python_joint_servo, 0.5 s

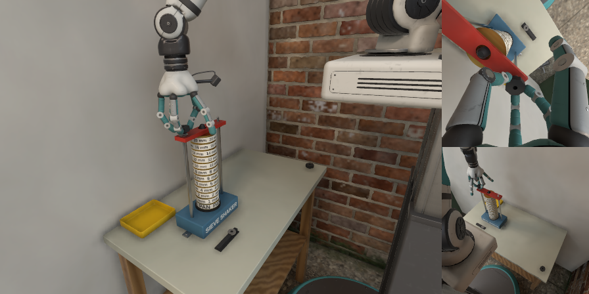R joints -35 35 104 0 41 -46, 495 307 350, 0 0 -100, 14 99 0, 30, tips 0 -24 146, 89 -28 145, 14 18 146, -13 18 146, -96 -32 143. Torso joints 890. Base. Camera 20 763 543, 56 -74 -37, -81 -59 -4
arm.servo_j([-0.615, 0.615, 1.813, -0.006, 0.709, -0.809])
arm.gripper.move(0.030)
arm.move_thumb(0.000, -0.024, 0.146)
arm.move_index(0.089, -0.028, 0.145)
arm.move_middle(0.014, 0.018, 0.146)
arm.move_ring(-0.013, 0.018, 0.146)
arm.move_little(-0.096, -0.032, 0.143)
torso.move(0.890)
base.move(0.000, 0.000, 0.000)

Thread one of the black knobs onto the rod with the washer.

arm.servo_j([-0.615, 0.618, 1.813, -0.002, 0.707, 0.257])
arm.gripper.move(0.016)
arm.move_thumb(0.000, -0.013, 0.141)
arm.move_index(0.089, -0.029, 0.145)
arm.move_middle(0.008, 0.012, 0.143)
arm.move_ring(-0.007, 0.009, 0.141)
arm.move_little(-0.099, -0.032, 0.141)
